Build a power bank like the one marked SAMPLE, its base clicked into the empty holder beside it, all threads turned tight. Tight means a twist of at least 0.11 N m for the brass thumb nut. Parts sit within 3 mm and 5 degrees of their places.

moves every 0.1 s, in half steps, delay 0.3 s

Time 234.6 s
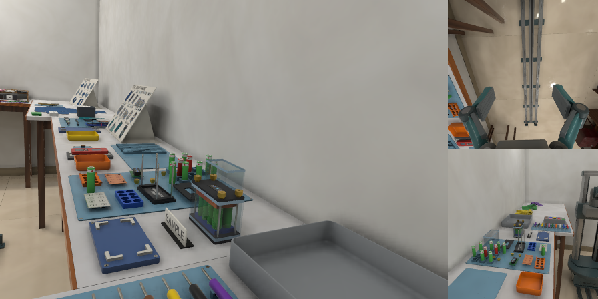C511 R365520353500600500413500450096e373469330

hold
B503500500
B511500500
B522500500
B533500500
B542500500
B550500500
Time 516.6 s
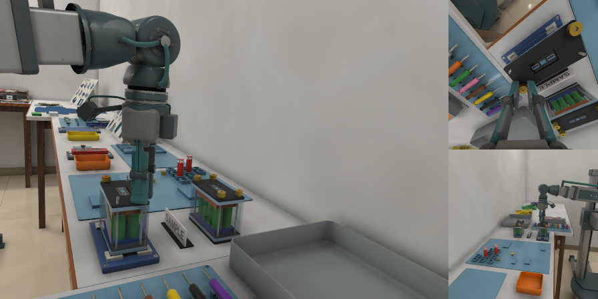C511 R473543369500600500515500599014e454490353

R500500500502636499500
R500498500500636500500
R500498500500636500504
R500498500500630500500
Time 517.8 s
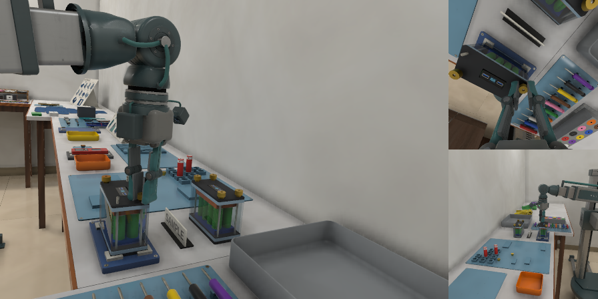C511 R473544369500600500591500460014e455490352

hold
R500496500
hold
hold
R500496500500500500510
R500496500500500500508
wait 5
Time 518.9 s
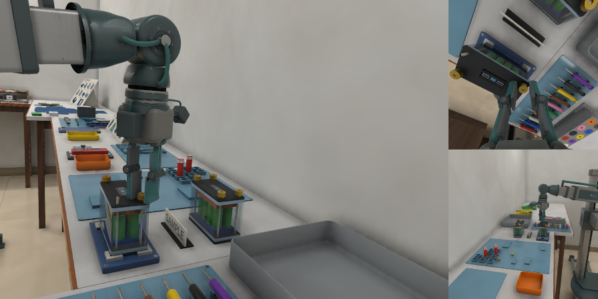C511 R473543369500600500591500459022e455489352

hold
hold
hold
R500502500
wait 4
R500500500500494500500
R500500500500456500500
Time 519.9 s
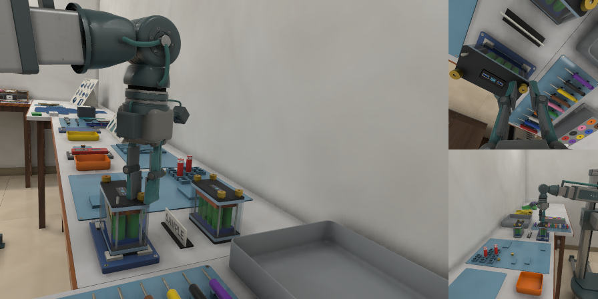C511 R473543369500600500591500459022e455489353

R500500500500414500500
R500500500500382500500
R500500500500378500500
R500500500500414500500
R500500500500456500500
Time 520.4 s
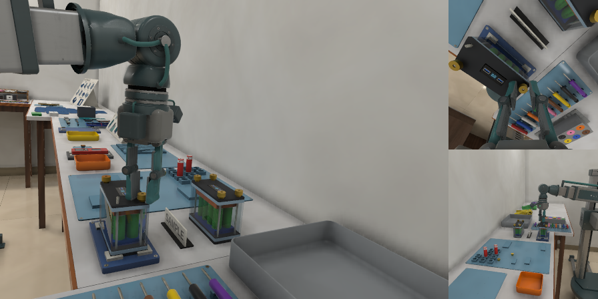C511 R473543369500600500598500481022e455489352

hold
hold
hold
R500500500500500500489
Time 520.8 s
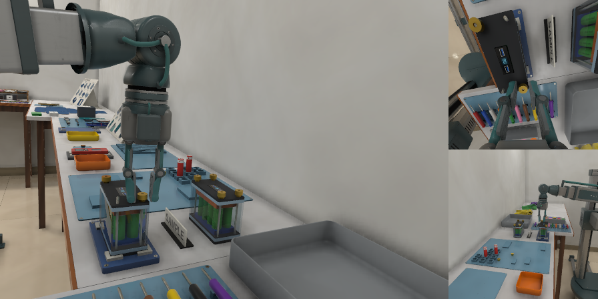C511 R473543369500600500593500536022e455489352

hold
hold
hold
hold
hold
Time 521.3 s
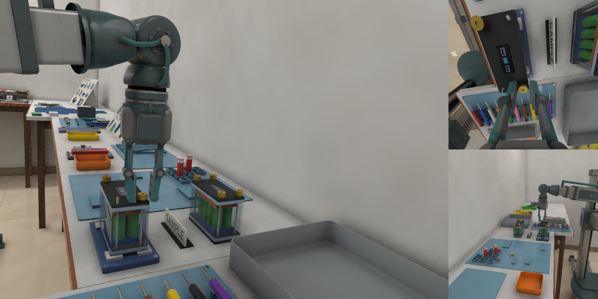C511 R473543369500600500593500537020e455489352

R500500500500508500500
R500500500500544500496
R500500500500586500505
R500500500500618500500
R500500500500622500500
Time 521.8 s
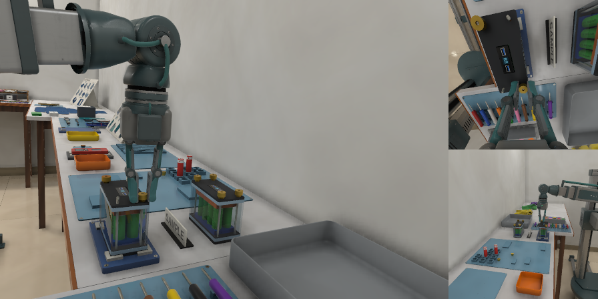C511 R473543369500600500593500537014e455490352

R500498500500586500500
R500498500500544500500
hold
hold
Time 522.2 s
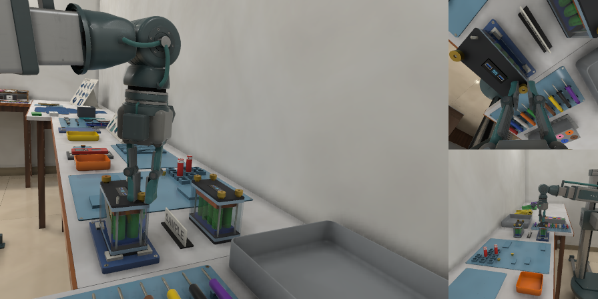C511 R473544369500600500598500478014e455490352

hold
hold
hold
hold
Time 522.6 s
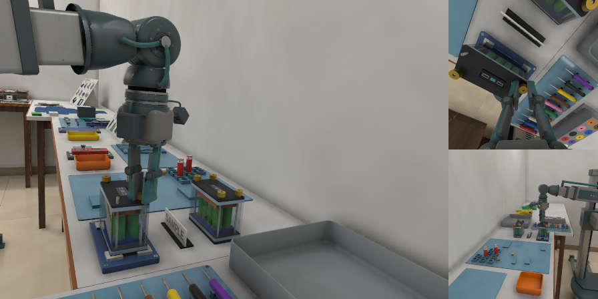C511 R473544369500600500592500460014e455490352

hold
R500496500
hold
hold
R500496500500500500512
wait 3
R500500500500478500500
R500500500500436500500
R500500500500400500500
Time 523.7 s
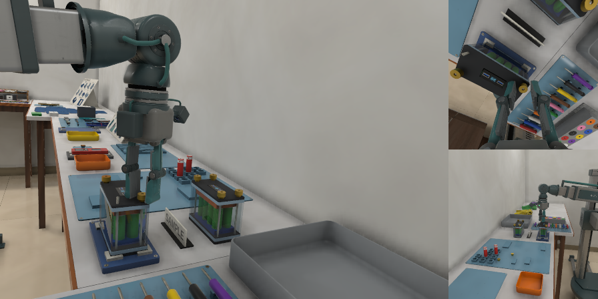C511 R473543369500600500592500460026e455489353

R500500500500380500500
R500500500500376500500
R500500500500374500500
R500500500500374500500
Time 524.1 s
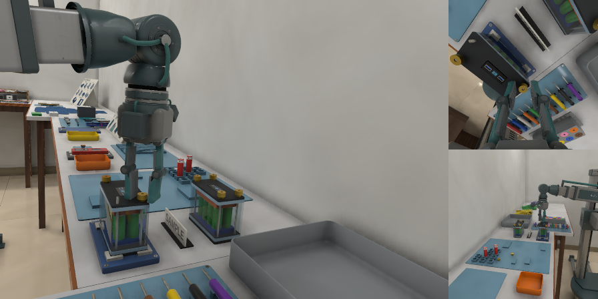C511 R473543369500600500599500490026e455489353

R500500500500372500500
R500500500500372500500
R500500500500374500500
R499484503500396500500
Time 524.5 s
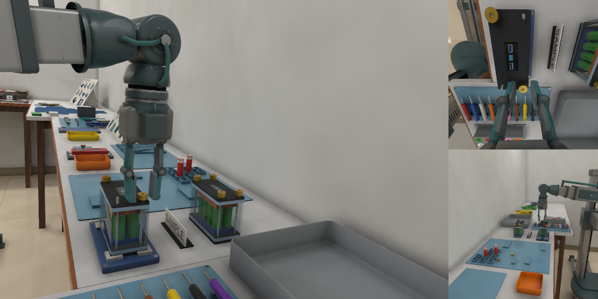C511 R473543369500600500579500561026e455489353

R498454510500434500500
R493446535500462500500
R487466569500468500500
R483496596500462500500
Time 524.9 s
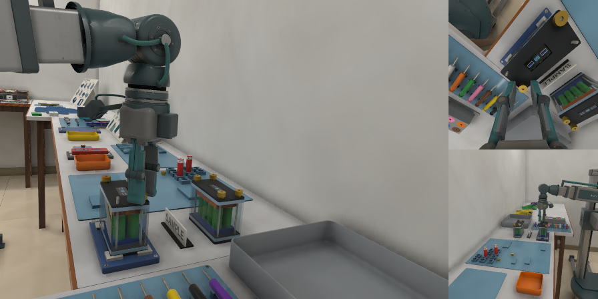C511 R473542369500600500517500599026e455489353

R483516605500456500500
R483524600500454500500
R484528593500454500500
R484528589500454500500
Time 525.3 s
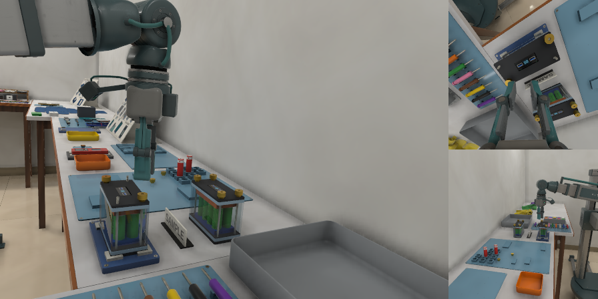C511 R471536379500600500492500600026e454483361

R484526584501454502500
R485524581501454502500
R486524579501454502500
R486522579502454499500
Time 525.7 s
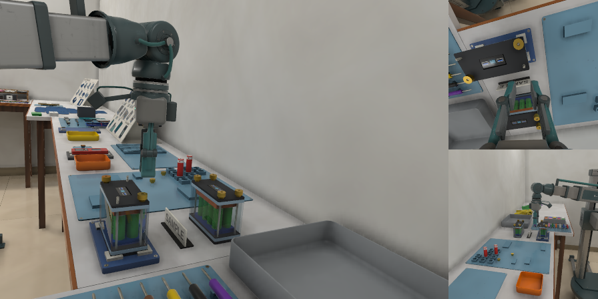C511 R468541396500600499465501594026e452487377

R487522578502454499500
R487524578500454500500
R486524576500456500500
R487524578500456500500
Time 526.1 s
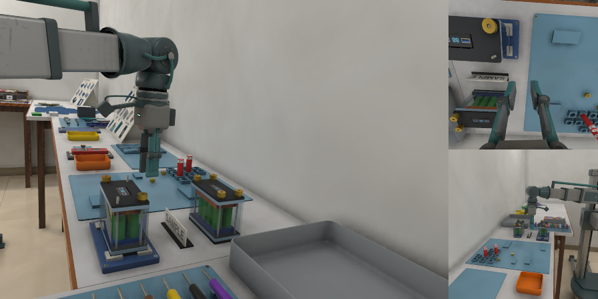C511 R466545411500600500440500580026e451490390

R487524578500454500500
R486524580501454502500
R485524581501454502500
R484524584502454499500
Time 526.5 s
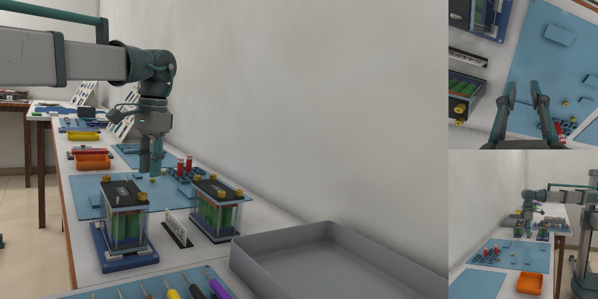C511 R463549424500600500420500560026e450494403

R484526589502454499500
R485530595500454500500
R483532600500454500500
R484530597500460500500
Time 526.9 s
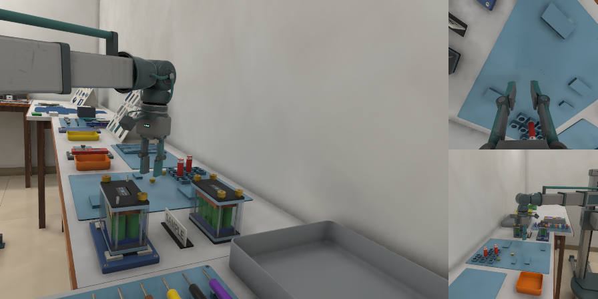C511 R461553439500600500406500535026e449497417

R483526587500466500500
R489518563501478502500
R495510534501488502500
R497504513
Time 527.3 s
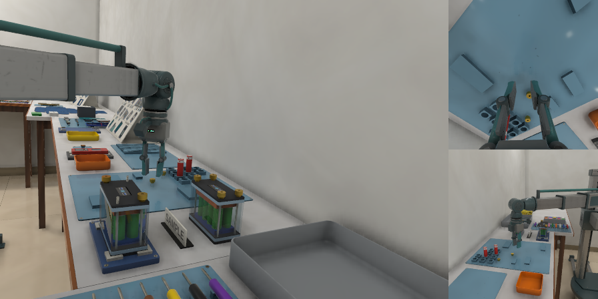C511 R458559456500600500400500508026e447502433

hold
hold
hold
hold
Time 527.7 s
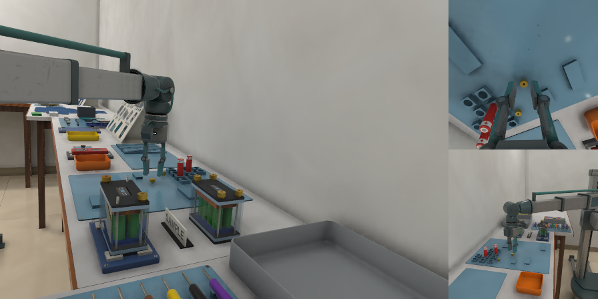C511 R456561464500600500400500498026e446504441

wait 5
R500506500
R501510502
R500512504
R499514507
R498516505
R499520503
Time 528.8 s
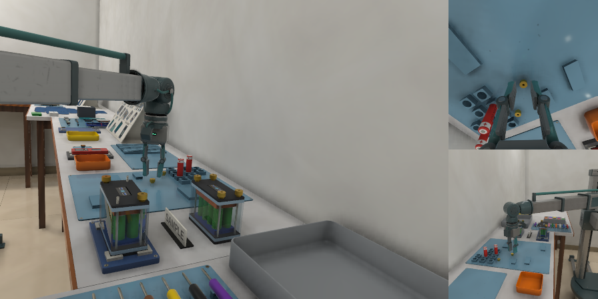C511 R456562464500600500400500498026e446505441

R500520500
R500518500
hold
hold
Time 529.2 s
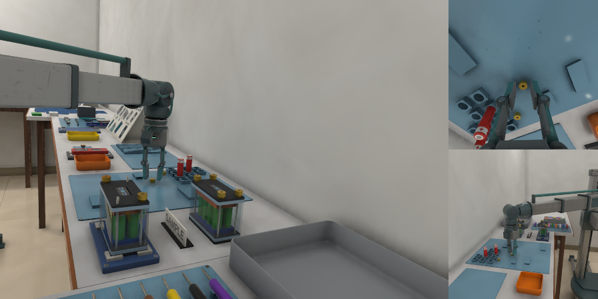C511 R456565465500600500400500498026e446507442

hold
hold
R500500500500500500474
hold
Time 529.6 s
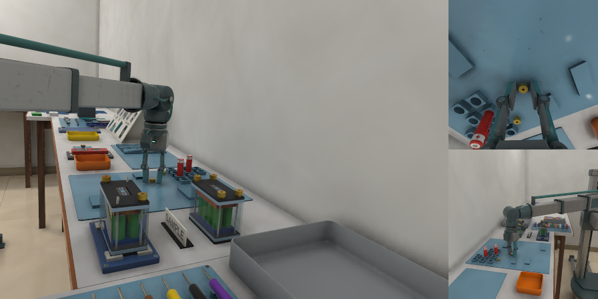C511 R456567465500600500400500498026e446509442

hold
hold
hold
hold
R502488490500498500500
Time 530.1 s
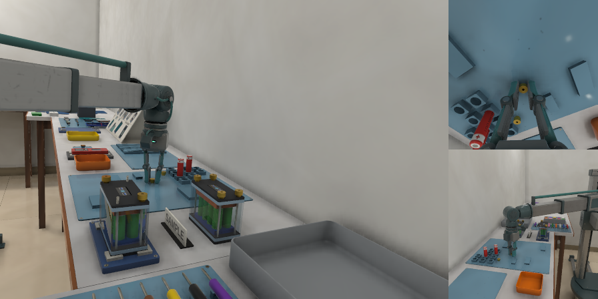C511 R456567465500600500400500498015e446509442

R503468474500496500500
R505450446500492500500
R506444419500486500500
R506446396500480500500
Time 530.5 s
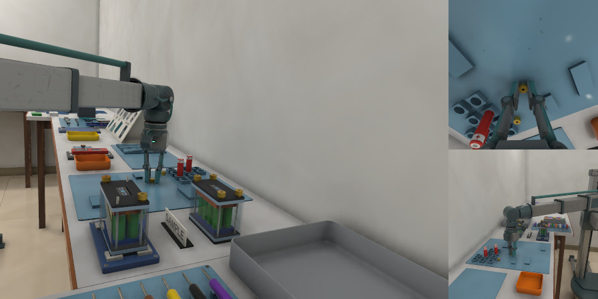C511 R456567465500600500400500498014e446509442

R509452384500476500500
R510454381500472500500
R510454381499470498500
R510456381499468498500
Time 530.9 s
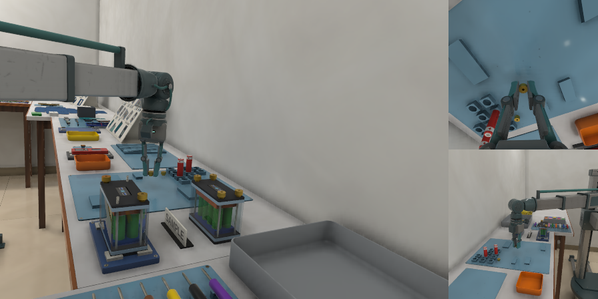C511 R457558452500600500401500490014e447501430

R510456381499468498500
R510458381500468500500
R510458381500468500500
R510456381498466501500
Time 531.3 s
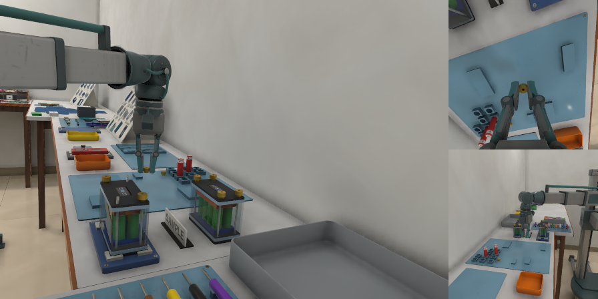C511 R459550431500600500404500472014e447494409

R509456379498466501500
R510456381498468501500
R510458381499470498500
R510458381499470498500
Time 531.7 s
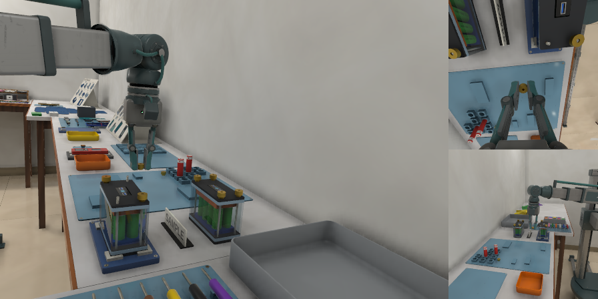C511 R461542410500600501411500454014e447488389

R509462379499472498500
R508476382498474501500
R508502386498478501500
R507528407498484501500
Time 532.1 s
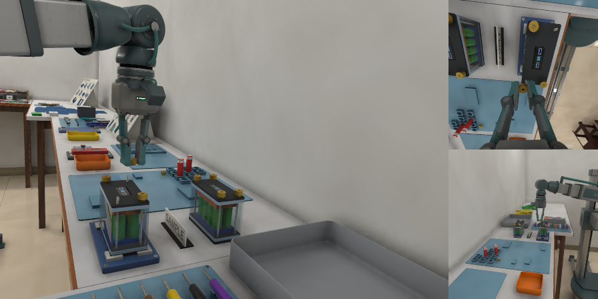C511 R463534389500600501422500437014e447482369

R505548442499490498500
R503546474
R501530493
hold
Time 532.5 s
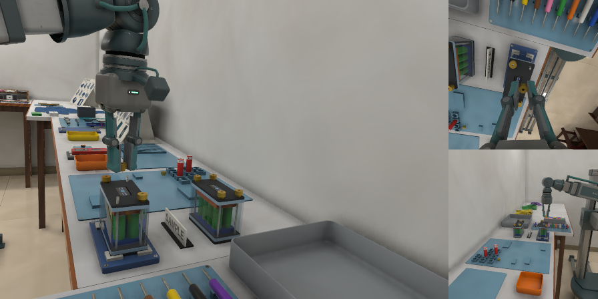C511 R464533369499600500432500427014e447481351

hold
hold
R501502497
R501508493
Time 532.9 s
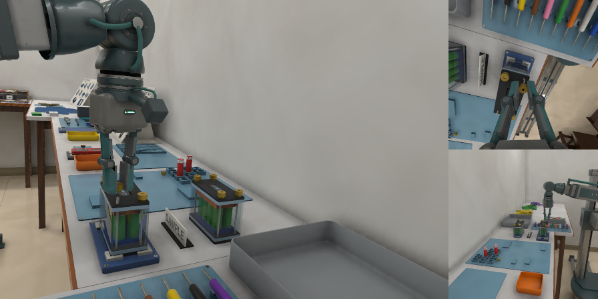C511 R464539365500600500433500426014e446486348

R501512493
R501516497
R502518499
R500518500
hold
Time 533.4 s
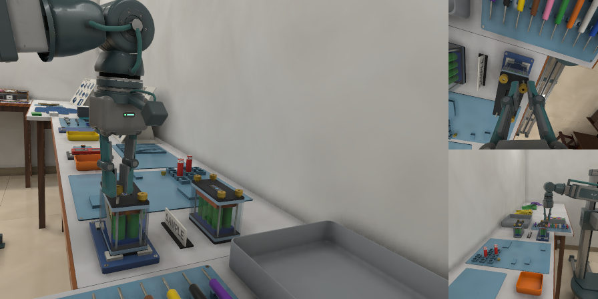C511 R464540365500600500433500426014e446487348

hold
hold
R500504500501546502505
R500504500501590502500
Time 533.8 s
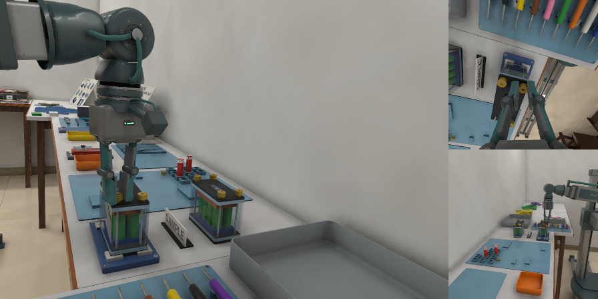C511 R465543364500600500433500426014e446489347

R500504500500624500500
R500502500500632500500
R500502500500636500500
R500502500500636500500
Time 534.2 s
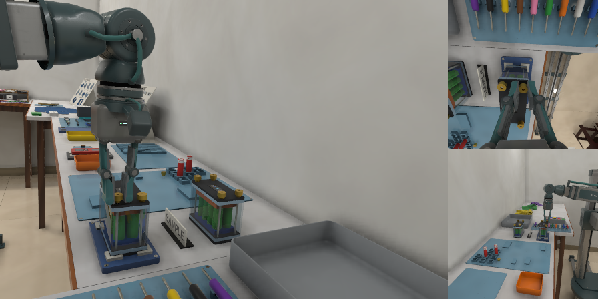C511 R465543364500600500413500450014e447489347

R500502500500636500500
R500502500500636500500
R500502500501636502500
R500502500501636502500
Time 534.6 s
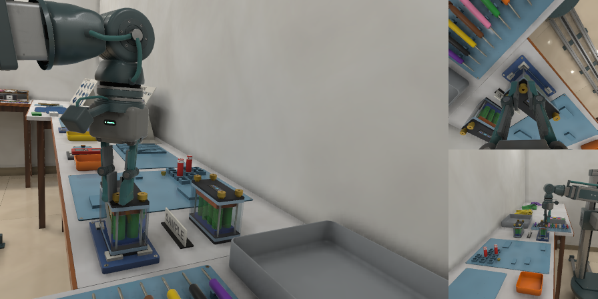C511 R465543364500600500404500529014e446489347

R498502501500636500500
R498502501500636500500
R498502501500636500500
R498502501500636500500
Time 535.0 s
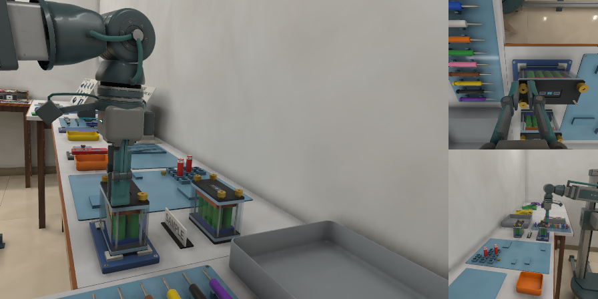C511 R465543364500600500456500590014e447489347

R498502501500636500500
R498502501500636500500
R498502501503636501500
R498502501502636499500
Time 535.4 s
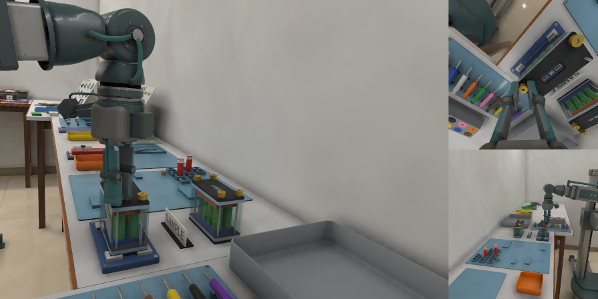C511 R465543364500600500536500593014e446489348

R498502501500634500500
R498502501500634500500
R498502501500636500500
R498502501500628500500
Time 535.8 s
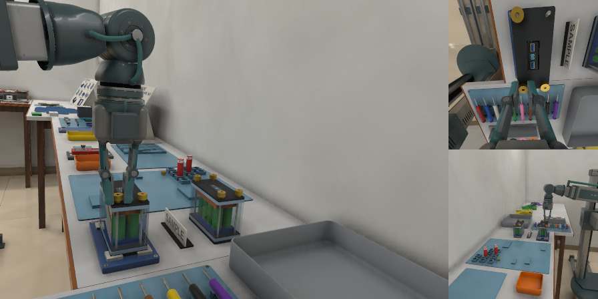C511 R465543364500600500593500538014e446489347

R498502501500590500500
R500502500500548500500
hold
hold
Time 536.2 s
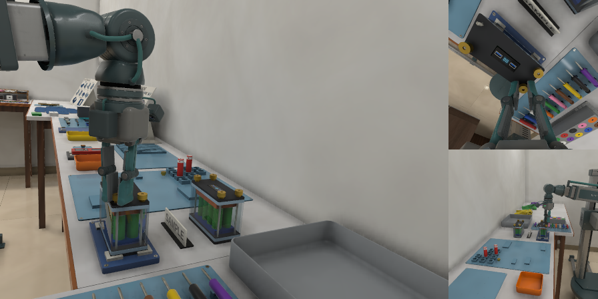C511 R465543364500600500590500457014e446490348

hold
R498502501500500500510
R498502501500500500507
hold
hold
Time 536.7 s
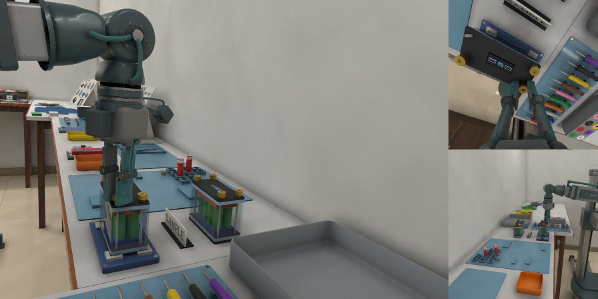C511 R465543364500600500587500450014e447490348

R500500500500492500500
R502498499500456500500
R500498500500412500500
R500500500500382500500
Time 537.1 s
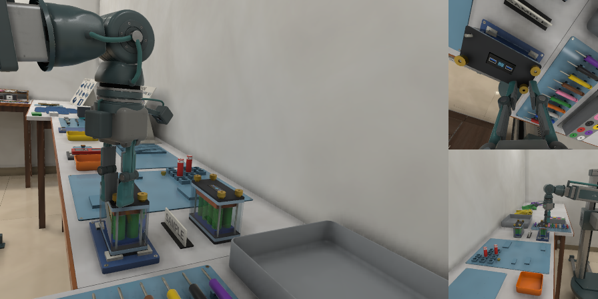C511 R464543364500600500587500450021e446490348

R500500500501370502500
R500500500501368502500
R500500500500366500500
R500500500500366500500
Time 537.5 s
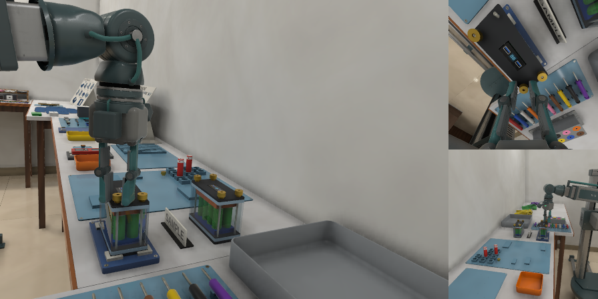C511 R464543364500600500600500500021e446490348

R500500500500366500500
R501500502500366500500
R500500500500368500500
R500500500500368500500
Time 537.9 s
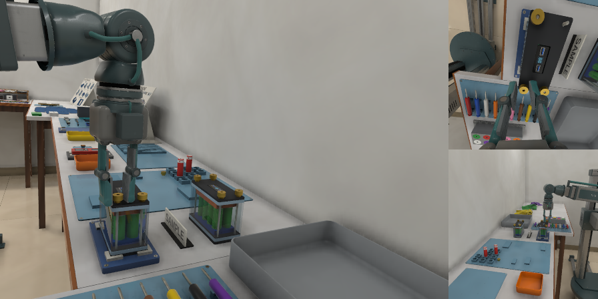C511 R464543364500600500569500573021e446490348

R500500500500366500500
R500500500500366500500
R500500500500366500500
R500500500500368500500
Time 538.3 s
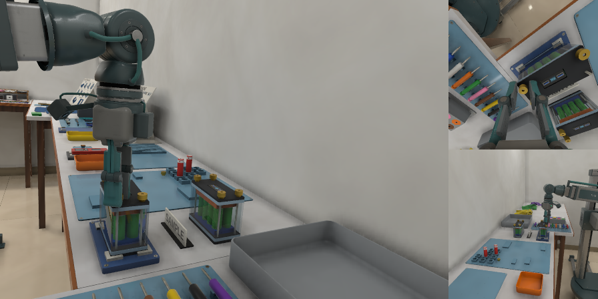C511 R465543364500600500495500600021e446490348

R500500500500366500500
R500500500500366500500
R500500500500366500500
R500500500500368500500
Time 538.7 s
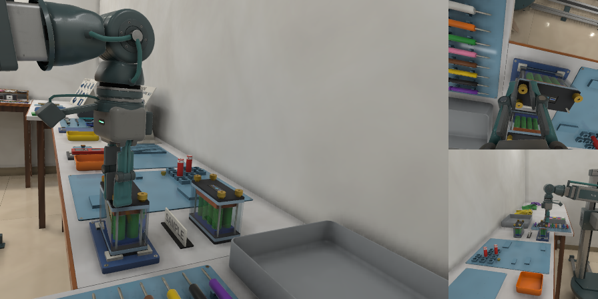C511 R465543364500600500424500565021e446490347

R500500500500368500500
R500500500500366500500
R500500500500366500500
R500500500500366500500
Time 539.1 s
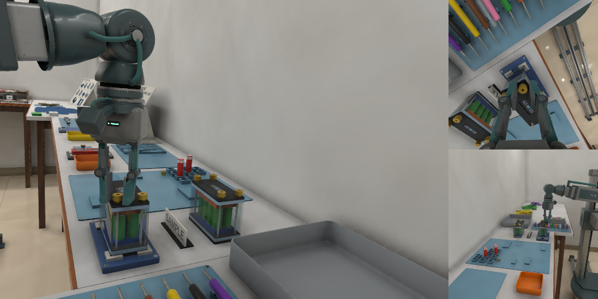C511 R465543364500600500401500489021e446490347

R500500500500368500500
R500500500500366500500
R500500500500366500500
R500500500500366500500
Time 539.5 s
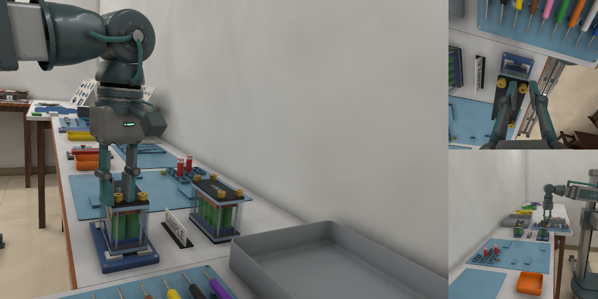C511 R465543364500600500440500420021e447490347

R500500500500374500500
R500500500500412500500
hold
R500500500500486500500
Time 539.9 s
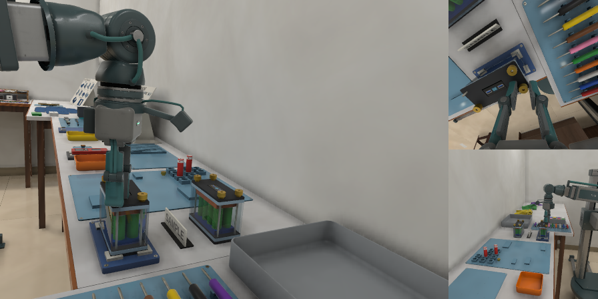C511 R465543364500600500516500401021e447490348

hold
hold
R500500500500500500489
hold
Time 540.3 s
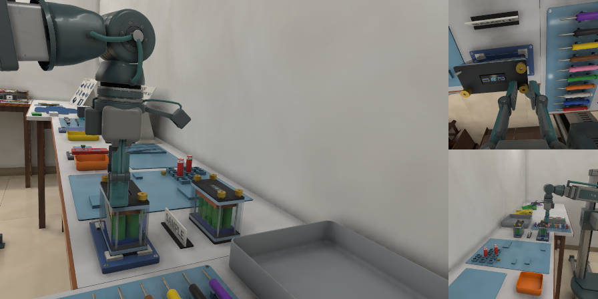C511 R465543364500600500544500410021e447490348

hold
hold
hold
hold
R500500500500508500496
